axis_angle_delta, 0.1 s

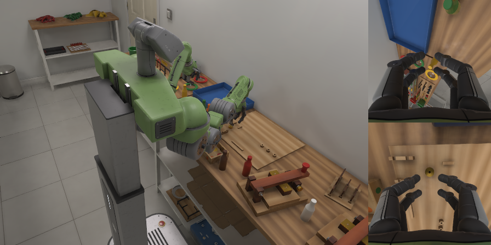R 626 121 76, 0 9 -100, 100 1 0, 35, tips 19 -26 147, 18 25 146, -18 25 146, -18 -26 146. L 533 438 224, 41 22 -88, -88 -16 -45, 18, tips 18 17 146, 18 -17 146, -18 -17 147, -18 17 147. Base. Camera -304 -753 961, 45 67 -59, 85 -53 4

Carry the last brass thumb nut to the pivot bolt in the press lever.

right position: 0.0 0.1 -2.0; rotation: 0.28 -0.96 -0.06 0.3; gripper: 3.5; thumb: 0.0 0.0 0.0; index: 0.0 0.0 0.0; middle: 0.0 0.0 0.0; ring: 0.0 0.0 0.0
left position: 0.0 0.0 0.0; rotation: 0.58 -0.81 0.05 0.1; gripper: 1.8; thumb: 0.0 0.0 0.0; index: 0.0 0.1 0.0; middle: 0.0 0.0 0.0; ring: 0.0 0.0 0.0
base: 0.0 0.0 0.0
